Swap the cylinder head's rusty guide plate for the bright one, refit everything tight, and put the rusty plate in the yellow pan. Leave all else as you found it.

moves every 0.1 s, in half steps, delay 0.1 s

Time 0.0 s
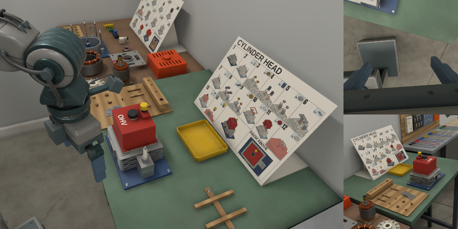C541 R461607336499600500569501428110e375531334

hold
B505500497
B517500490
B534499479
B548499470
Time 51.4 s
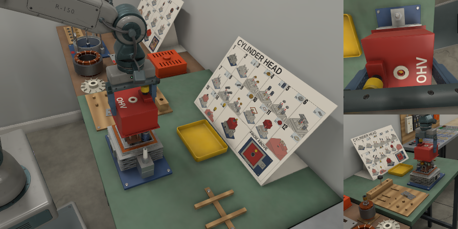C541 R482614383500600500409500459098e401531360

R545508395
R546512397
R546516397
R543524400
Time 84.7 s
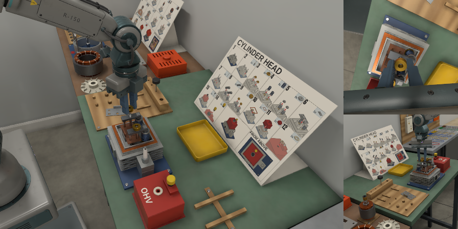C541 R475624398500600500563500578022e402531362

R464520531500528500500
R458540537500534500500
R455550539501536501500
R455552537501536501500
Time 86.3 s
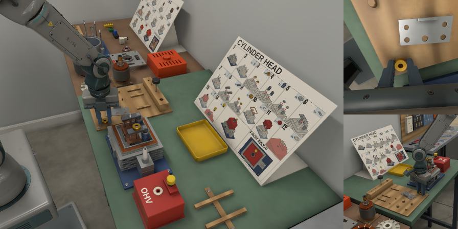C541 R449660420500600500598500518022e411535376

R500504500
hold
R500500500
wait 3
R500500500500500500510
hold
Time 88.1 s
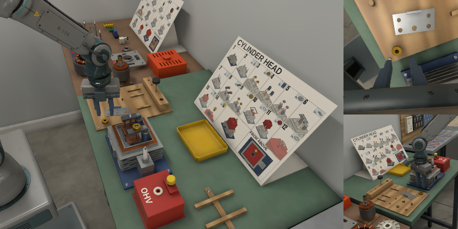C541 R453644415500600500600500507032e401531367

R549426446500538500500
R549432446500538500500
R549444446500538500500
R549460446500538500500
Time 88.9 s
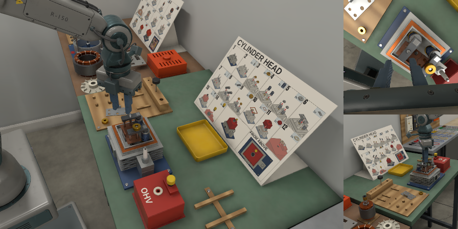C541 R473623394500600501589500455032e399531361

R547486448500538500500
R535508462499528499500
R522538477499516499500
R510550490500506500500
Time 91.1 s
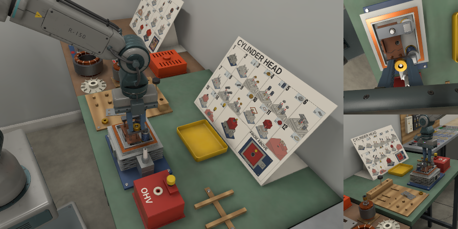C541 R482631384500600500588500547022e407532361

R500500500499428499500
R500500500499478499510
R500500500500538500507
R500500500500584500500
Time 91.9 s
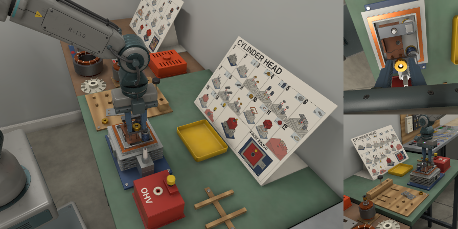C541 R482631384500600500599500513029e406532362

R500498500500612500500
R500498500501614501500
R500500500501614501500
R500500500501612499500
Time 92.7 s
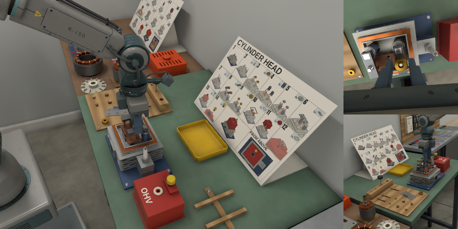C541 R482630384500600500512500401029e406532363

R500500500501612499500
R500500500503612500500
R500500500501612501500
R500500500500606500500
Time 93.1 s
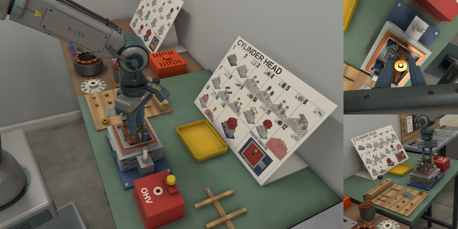C541 R482630384500600500438500422029e406532364

R500500500500570500500
R500500500500522500480
R499500499500462500500
R500500500500416500500
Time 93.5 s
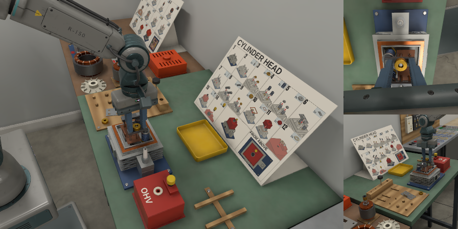C541 R482630384500600500414500449022e406532364

R500500500500392500500
R500500500500386500500
R500500500500386500500
R500500500500386500500
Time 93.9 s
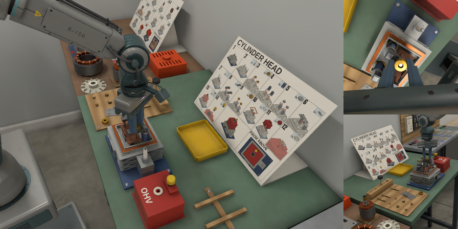C541 R482630384500600500470500405022e406532363

R500500500499386499500
R500500500499386499500
R500500500497388500500
R500500500497388500500
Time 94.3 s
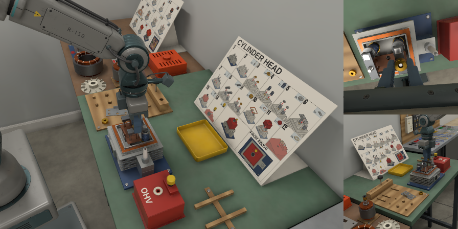C541 R482630384500600501547500412022e406532362

R500500500497386500500
R500500500499386499500
R500500500499386499500
R500500500499388499500
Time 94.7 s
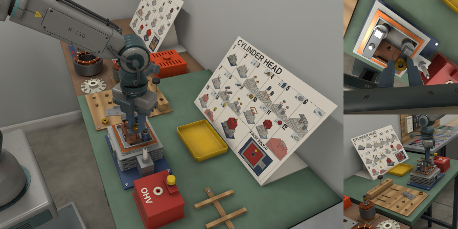C541 R482630384500600500596500472022e406532362

R500500500499388499500
R500500500499388499500
R500500500499386499500
R500500500499394499500
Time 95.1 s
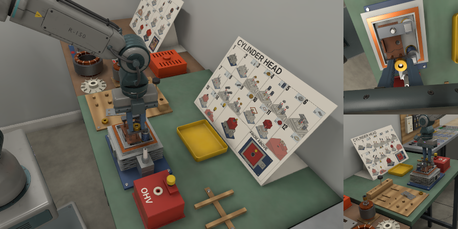C541 R482630384500600500588500548022e406532361

R500500500499430499500
R499500501499478499510
R499500501500538500507
R499500501500586500500
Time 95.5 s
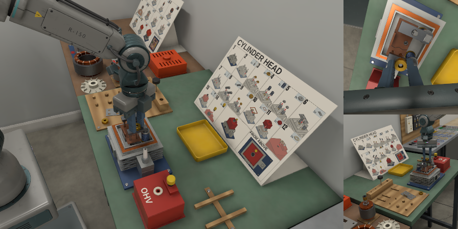C541 R482630384500600500564500577029e406532361

R501500499501610499500
R501500499501612499500
R500500500500612500500
R500500500501614501500
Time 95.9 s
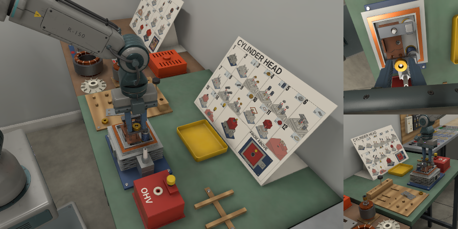C541 R482630384500600500599500513029e406532362

R500500500500614500500
R500500500501612499500
R500500500500612500500
R500500500501614501500
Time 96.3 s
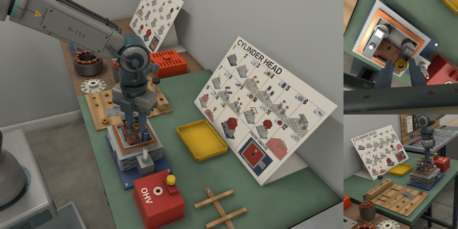C541 R482630384500600500579500439029e406532362

R500500500500614500500
R500500500501612499500
R500500500501612499500
R500498500503612500500
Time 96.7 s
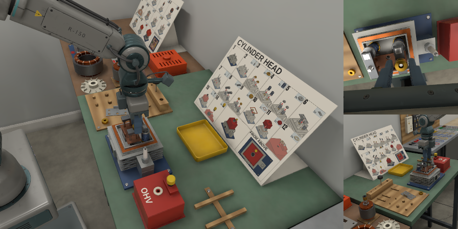C541 R482630384500600500512500401029e406532363

R500500500501612501500
R500500500500614500500
R500500500500614500500
R500500500500606500500
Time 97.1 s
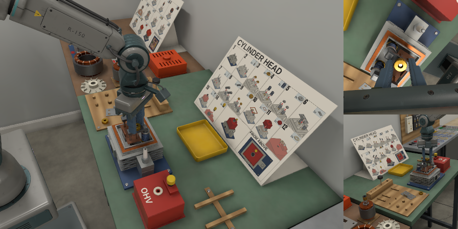C541 R482630384500600500438500422029e406532364

R500500500500568500500
R500500500500528500500
hold
hold
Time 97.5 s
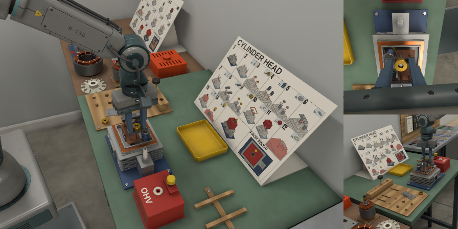C541 R482630384500600500412500453029e406532364

R500500500500456500480
R500500500500412500500
R500500500500388500500
R500500500500388500500
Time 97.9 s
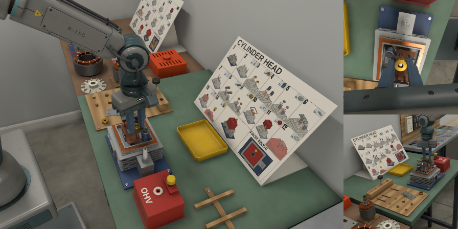C541 R482630384500600500436500423021e406532363

R500500500500388500500
R500500500500386500500
R501500501500386500500
R501500501499386499500
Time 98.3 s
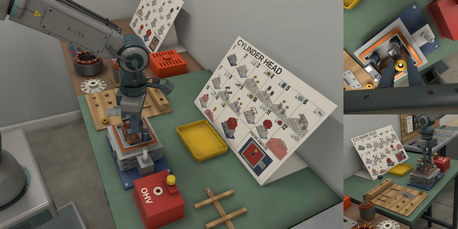C541 R482630384500600500510500400021e406532363

R501500501499388499500
R501500501499388499500
R501500501499386499500
R501500501499386499500
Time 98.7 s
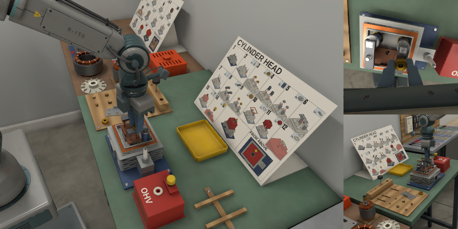C541 R482630384500600501577501436021e406532362

R501500501499386499500
R501500501499388499500
R500500503499386499500
R500500503499386499500
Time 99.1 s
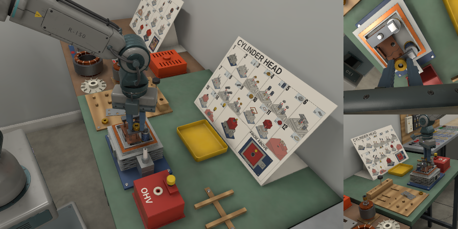C541 R482630384499600500599501510021e406532362

R500500503499386499500
R499500501499394499500
R499500501500432500500
R499500501500480500510
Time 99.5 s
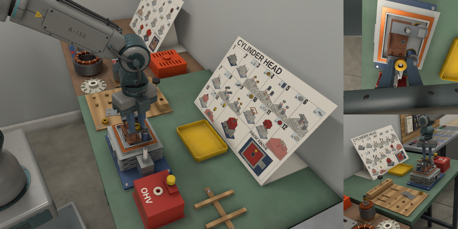C541 R482630384500600500565500576021e406532361

R499500501500538500508
R500500500501584499500
R500500500501608499500
R500500500500614500500
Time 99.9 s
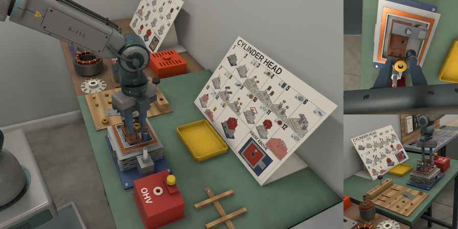C541 R482630384500600500586500550031e406532361

R500500500501614501500
R500500500501612501500
R500500500501612499500
R500500500500612500500
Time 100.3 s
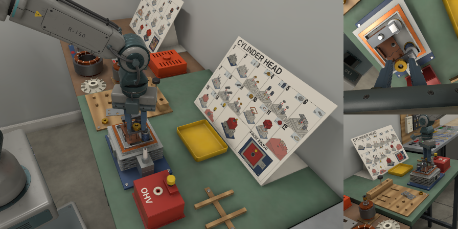C541 R482630384500600500597500474029e406532362

R500500500500614500500
R500500500501614501500
R500500500501612499500
R500500500501612499500
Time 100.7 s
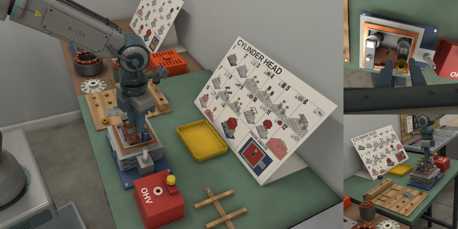C541 R482630384500600500549500413029e406532363

R500500500500612500500
R500500500501614501500
R500500500501614501500
R499500499501614499500
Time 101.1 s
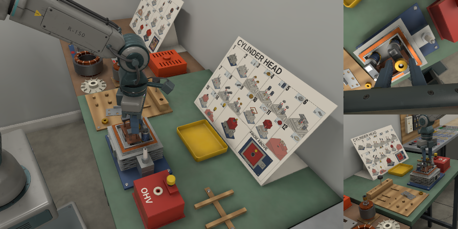C541 R482630384500600500473500404029e406532363

R500500500501612499500
R500498500500604500500
R501498501501568501500
R500500500500522500480
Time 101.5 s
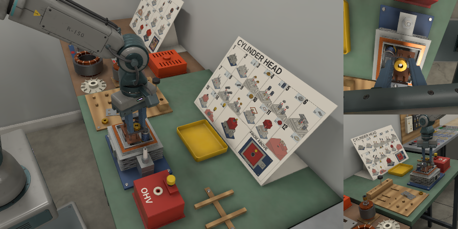C541 R482630384500600500415500448029e406532364

R499500499500462500500
R500500500500416500500
R500500500500392500500
R500500500500386500500
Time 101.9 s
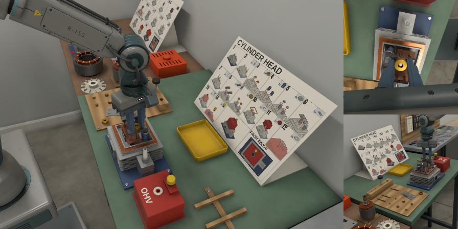C541 R482630384500600500436500423022e406532363

R500500500500386500500
R501500501499386499500
R501500501499388499500
R501500501499388499500
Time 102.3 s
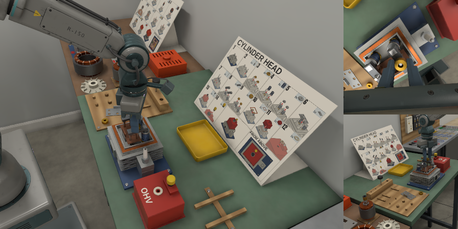C541 R482630384500600500510500400022e406532363

R501500501499386499500
R501500501499386499500
R501500501499386499500
R501500501499388499500
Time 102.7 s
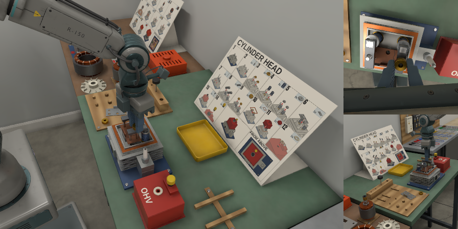C541 R482630384500600501577501437022e406532362

R501500501499386499500
R500500503499386499500
R500500503499386499500
R500500503499388499500
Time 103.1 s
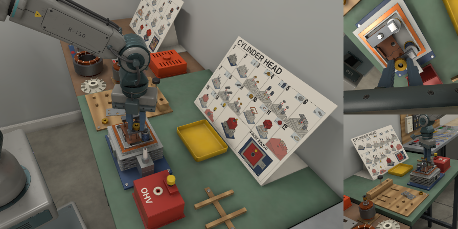C541 R482630384499600500599501511022e406532362

R500500503499388499500
R500500503499394499500
R499500501500430500500
R499500501500478500510
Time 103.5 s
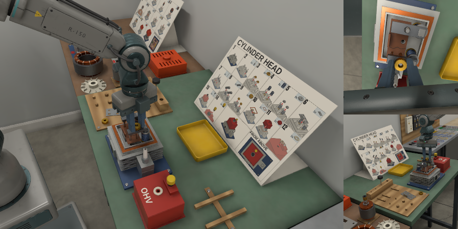C541 R482630384500600500566500575022e406532361

R499500501501538499508
R499500501501584499500
R500500500501608501500
R500500500501614501500
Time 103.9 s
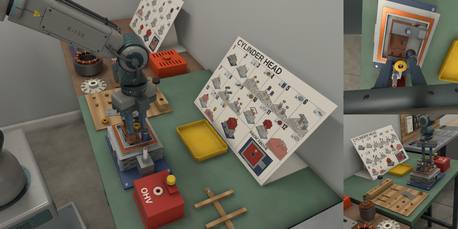C541 R482630384501600500586500551030e406532361

R500500500501614501500
R500500500500612500500
R500500500500612500500
R500500500500612500500
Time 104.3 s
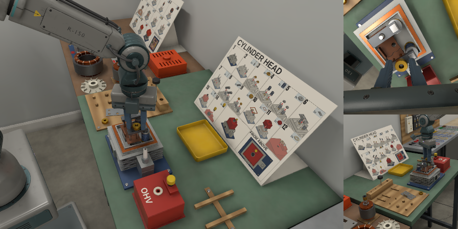C541 R482630384500600500597500474030e406532362

R500500500501614499500
R500500500501614499500
R500500500501614501500
R500500500501612501500
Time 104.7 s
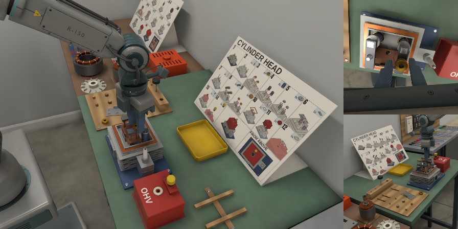C541 R482630384500600500549500413030e406532363

R500500500500612500500
R500500500500612500500
R500500500501612499500
R501500499501614499500
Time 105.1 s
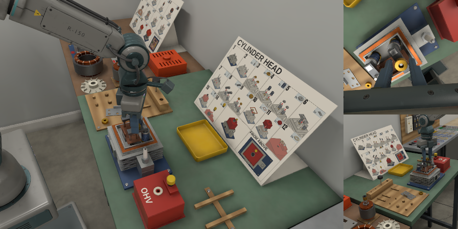C541 R482630384500600500473500404030e406532363

R500500500503614500500
R500500500501606501500
R500500500500568500500
R500500500500528500500
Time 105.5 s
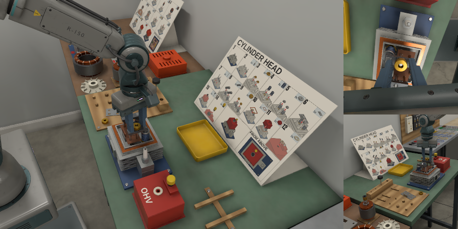C541 R482630384500600500415500448030e406532364

hold
hold
R500498500500456500480
R500498500499412499500
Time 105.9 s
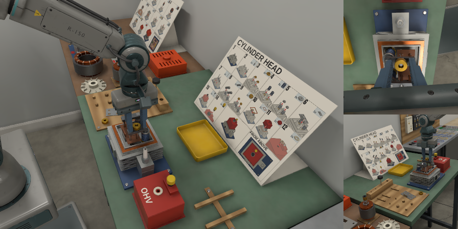C541 R482630384500600500413500451030e406532364

R500498500499388499500
R500498500499386499500
R500498500500388500500
R501498501500388500500
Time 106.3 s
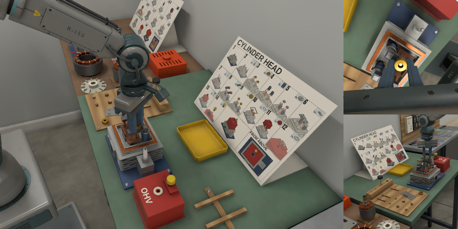C541 R482630384500600500471500404022e406532363

R501498501497386500500
R501498501499386499500
R501498501499386499500
R501498501499388499500
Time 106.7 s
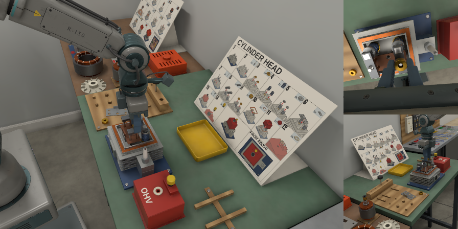C541 R482630384500600500547500412022e406532362

R501498501499388499500
R501498501499386499500
R501498501499386499500
R501498501499386499500
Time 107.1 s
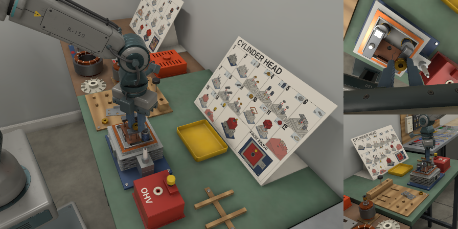C541 R482630384500600501596501472022e406532362

R500498503499386499500
R500498503499388499500
R500498503499388499500
R500498503499394499500
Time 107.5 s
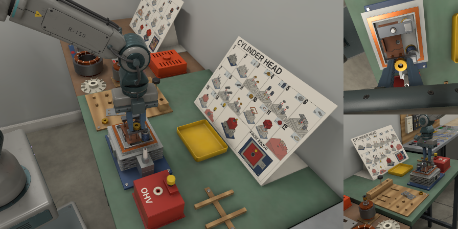C541 R482630384500600500588500548022e406532361

R499498501500430500500
R499498501500478500510
R499500501501538499507
R499500501501584499500
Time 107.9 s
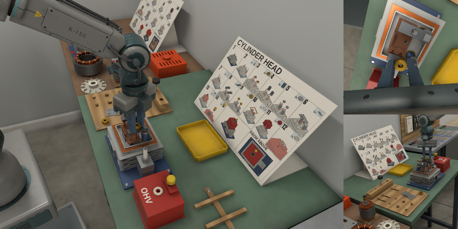C541 R482630384500600500564500577030e406532361

R500500500500608500500
R500500500501614501500
R500500500501614501500
R500500500500614500500
